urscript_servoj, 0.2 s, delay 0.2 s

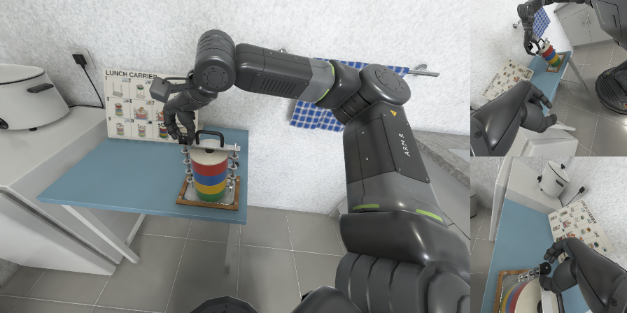R joints 127 45 -96 109 88 -69 44, 508 -122 1025, 0 0 -100, 92 40 0, 33, tips 14 23 124, 24 71 125, 6 71 125, -10 40 66, -21 39 59. L joints 135 74 -91 94 132 -96 -41, 394 338 1102, 0 -1 -100, -25 97 -1, 5, tips 15 -32 124, 15 -62 126, 6 -43 74, -10 -40 66, -22 -39 59. Torso joints 191. Base. Head -31 35. Camera 144 -45 1281, 61 -43 -67, -52 -85 8
servoj([2.2173, 0.7882, -1.6828, 1.9086, 1.5409, -1.1959, 0.7698]) # right
rq_move(167) # right
set_thumb([0.014, 0.023, 0.124]) # right
set_index([0.024, 0.071, 0.125]) # right
set_middle([0.006, 0.071, 0.125]) # right
set_ring([-0.010, 0.040, 0.066]) # right
set_little([-0.021, 0.039, 0.059]) # right
servoj([2.3499, 1.2836, -1.5809, 1.6464, 2.3113, -1.6756, -0.7075]) # left
rq_move(241) # left
set_thumb([0.015, -0.032, 0.124]) # left
set_index([0.015, -0.062, 0.126]) # left
set_middle([0.006, -0.043, 0.074]) # left
set_ring([-0.010, -0.040, 0.066]) # left
set_little([-0.022, -0.039, 0.059]) # left
set_torso([0.191])
set_base([0.000, 0.000, 0.0000])
set_head([-0.5482, 0.6043])

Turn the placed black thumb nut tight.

servoj([2.2168, 0.7889, -1.6831, 1.9092, 1.5401, -1.1953, 0.7710]) # right
rq_move(192) # right
set_thumb([0.015, 0.027, 0.124]) # right
set_index([0.024, 0.066, 0.125]) # right
set_middle([0.006, 0.066, 0.125]) # right
set_ring([-0.010, 0.041, 0.066]) # right
set_little([-0.022, 0.040, 0.059]) # right
rq_move(240) # left
set_middle([0.006, -0.044, 0.074]) # left
set_ring([-0.010, -0.040, 0.067]) # left
set_little([-0.021, -0.039, 0.060]) # left
set_base([0.000, 0.000, -0.0002])
